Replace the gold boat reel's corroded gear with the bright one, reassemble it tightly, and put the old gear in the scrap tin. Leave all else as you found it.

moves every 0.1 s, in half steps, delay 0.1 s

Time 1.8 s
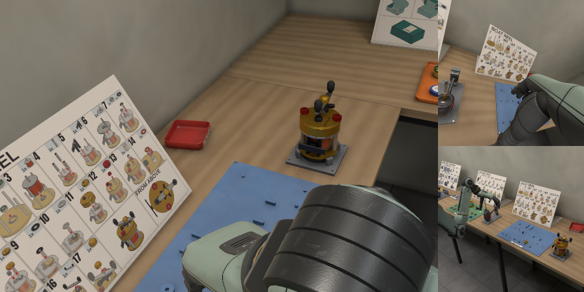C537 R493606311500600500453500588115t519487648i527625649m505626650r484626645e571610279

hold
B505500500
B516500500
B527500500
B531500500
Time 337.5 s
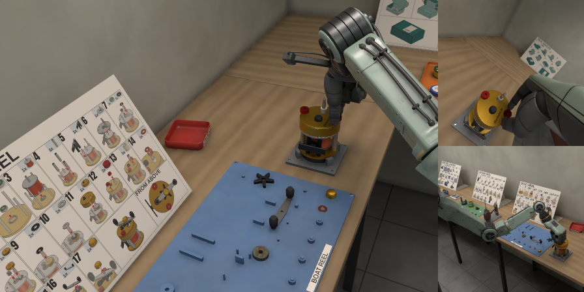C537 R554629447500600502542498591012t521533648i521575650m508553586r486550578e584598344

Rt499500500i500501500
Rt500501500m500500501
Rt499502501i499502500m500500502r500499501
Rr500499502
R500496500t499499500i499502500m500499502
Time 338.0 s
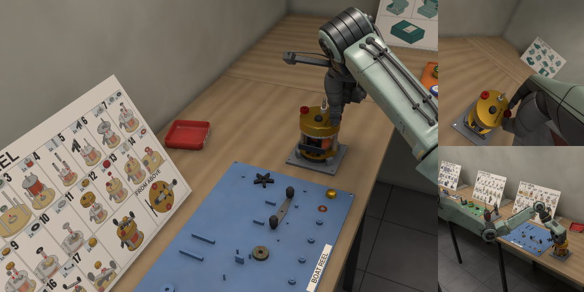C537 R554629447500600502542498591012t520534648i521577650m508553588r486549579e584598344

R500478500t500499500
R496460502i500501500
R481454510
R464460520
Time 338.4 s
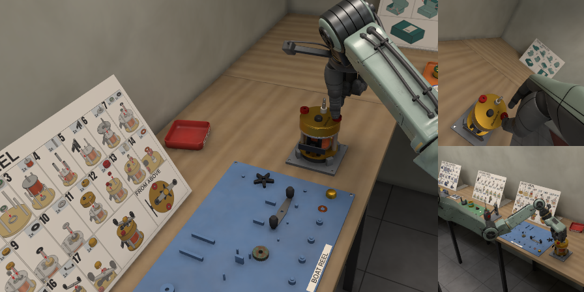C537 R554624447500600502542498591013t519533649i520579650m508552590r486549580e583596345

R442476532500502498500
R430496539
R444520530
R470540515
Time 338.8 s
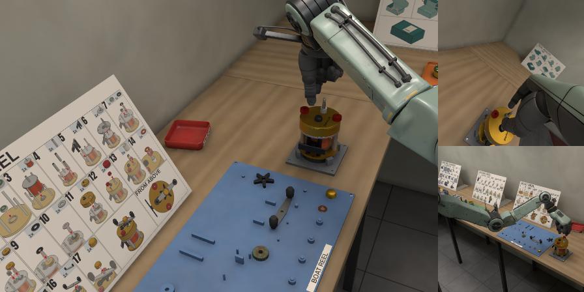C537 R540619454502600501543498590013t520533649i521579650m508552590r486549580e575585352

R487544505
R498536502
R500522500
R500510500
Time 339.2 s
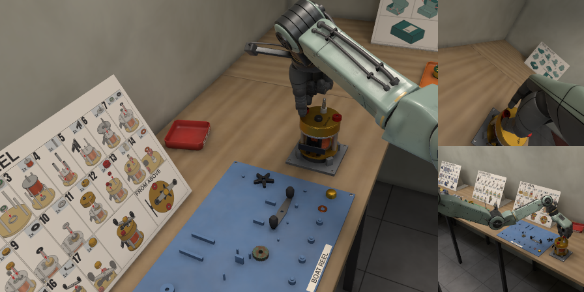C537 R538628455502600501543498590013t520533649i521579650m508552590r486549580e573583353

hold
hold
R517498510t500501500i500499500
R530498517500500502500t500502500i500498500
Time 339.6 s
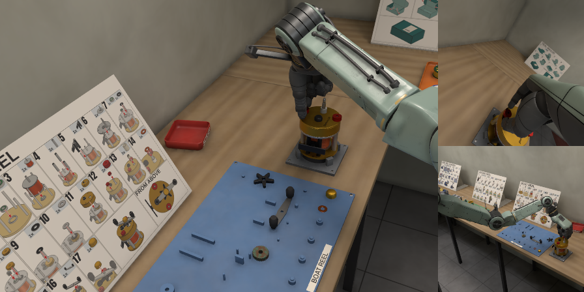C537 R538629456501600502543498590013t520533649i521579650m508552590r486549580e573583353

R513498513t500507499i500495499m500500497r500500497
R491500509i501495499m500499496r500500496
R481500508m500500496
R481498510m500500496r500500497
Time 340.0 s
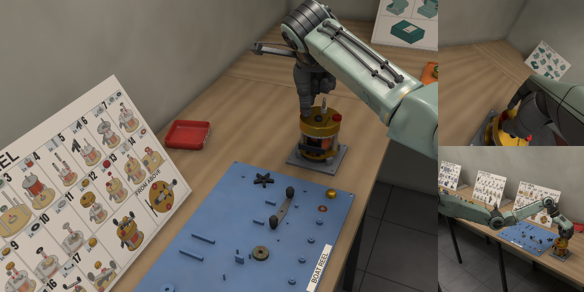C537 R540628458500600501543499590014t515530649i521574649m508552586r486549577e574582354

R482498516t506510498m500500496r500500497
R484498514m500500496r500500497
R482498484t505509499i499504501m499502504r500500505
R481500452t502508499
